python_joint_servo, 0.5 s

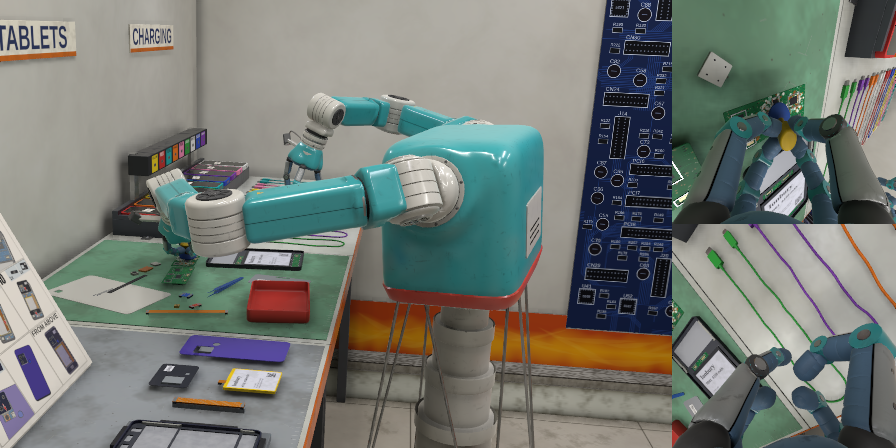R joints 88 58 -64 118 81 -84 -121, 469 -150 915, 33 12 -94, -88 -33 -35, 6, tips 0 0 123, 19 0 91, 0 19 91, -19 0 91. L joints 70 53 -62 86 -79 50 13, 585 129 836, 25 -65 -72, 83 -24 50, 11, tips 0 14 122, 10 0 119, 0 -10 119, -14 0 123. Torso joints 321. Base. Camera -283 1464 1303, 35 -90 -25, -93 -38 4
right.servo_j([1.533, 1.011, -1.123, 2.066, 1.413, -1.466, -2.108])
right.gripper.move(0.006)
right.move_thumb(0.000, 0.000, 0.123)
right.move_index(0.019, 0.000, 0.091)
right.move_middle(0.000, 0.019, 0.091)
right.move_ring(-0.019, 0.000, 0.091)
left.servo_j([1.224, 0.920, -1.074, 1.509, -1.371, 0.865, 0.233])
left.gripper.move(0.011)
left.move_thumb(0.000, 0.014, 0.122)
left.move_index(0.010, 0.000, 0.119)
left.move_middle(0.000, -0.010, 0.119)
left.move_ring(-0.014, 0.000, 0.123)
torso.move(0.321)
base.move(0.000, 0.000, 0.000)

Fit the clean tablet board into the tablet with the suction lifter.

right.servo_j([1.533, 1.010, -1.123, 2.065, 1.413, -1.466, -2.108])
right.move_index(0.019, 0.000, 0.092)
right.move_middle(0.000, 0.020, 0.091)
right.move_ring(-0.019, 0.000, 0.092)
left.servo_j([1.282, 0.942, -1.079, 1.524, -1.370, 0.930, 0.287])
left.gripper.move(0.000)
left.move_thumb(0.000, -0.017, 0.097)
left.move_index(-0.028, 0.000, 0.078)
left.move_middle(0.000, 0.027, 0.081)
left.move_ring(0.029, 0.000, 0.080)
